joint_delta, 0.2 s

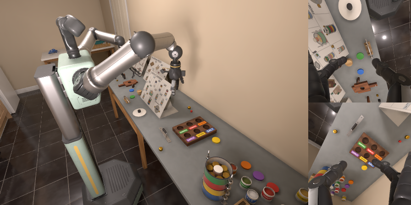R joints 132 34 -129 96 -74 33 102, 554 -246 1156, 0 0 -100, 74 68 -1, 52, tips 0 -36 145, 23 99 132, 0 34 147, -23 100 132. L joints 129 60 -123 130 -79 15 134, 410 301 1074, 0 -1 -100, -93 37 -1, 53, tips 0 36 145, 23 -101 131, 0 -35 146, -23 -103 129. Torso joints 798. Base. Camera 77 -1023 1665, 32 77 -55, 90 -43 -7

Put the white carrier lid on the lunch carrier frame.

R499501499497501500497501t500500500i500504496m500500500r500504496 L498495500498501501502501t500500500i500498498m500500500r500501500 B485520522
